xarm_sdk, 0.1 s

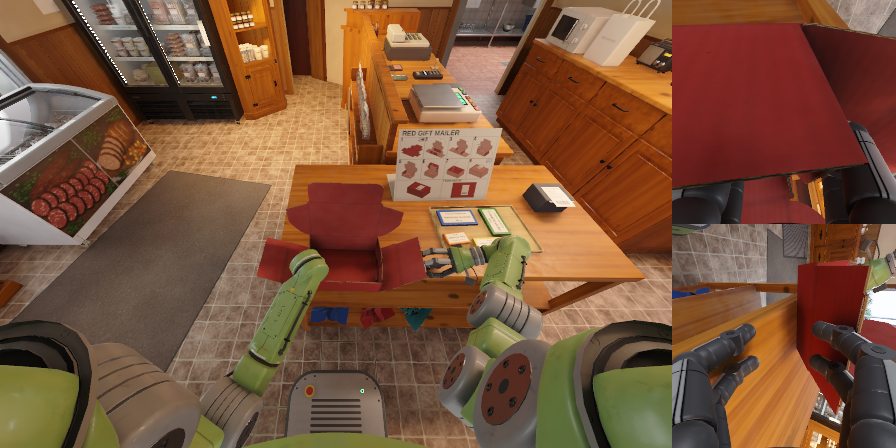R 467 -297 911, 3 88 -48, 2 48 88, 52, tips 18 -34 147, 18 34 147, -18 34 147, -18 -34 147. L 484 89 887, 50 10 -86, 3 99 13, 0, tips 19 10 146, 18 -4 146, -18 -6 145, -18 7 146. Base. Head 0 52. Camera 106 -2 1600, 62 0 -78, 0 -100 0
right.set_servo_cartesian([466.8, -297.1, 910.6, 118.5, 0.0, 177.8])
right.set_gripper_position(353)
right.move_thumb(18.0, -34.1, 146.6)
right.move_index(18.4, 34.4, 146.9)
right.move_middle(-18.4, 33.9, 146.9)
right.move_ring(-18.4, -34.4, 146.7)
left.set_servo_cartesian([484.0, 89.1, 887.0, 171.2, 29.3, 173.9])
left.set_gripper_position(0)
left.move_thumb(18.7, 10.1, 146.2)
left.move_index(18.4, -3.6, 145.8)
left.move_middle(-18.4, -6.4, 145.5)
left.move_ring(-18.4, 7.3, 145.7)
base.move(0.0, 0.0, 0.0)
head.move(0.0, 51.7)

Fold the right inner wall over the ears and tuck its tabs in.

right.set_servo_cartesian([468.1, -280.1, 934.8, 123.3, 0.1, 177.8])
right.set_gripper_position(354)
right.move_thumb(18.0, -33.9, 146.6)
right.move_middle(-18.4, 34.7, 146.8)
right.move_ring(-18.4, -34.7, 146.7)
left.set_servo_cartesian([484.2, 90.5, 881.5, 171.2, 28.7, 174.0])
left.move_thumb(19.2, -2.6, 140.1)
left.move_index(17.4, 8.7, 140.0)
left.move_middle(-19.4, 7.4, 139.7)
left.move_ring(-19.4, -7.7, 138.8)
base.move(0.1, 0.0, 0.0)
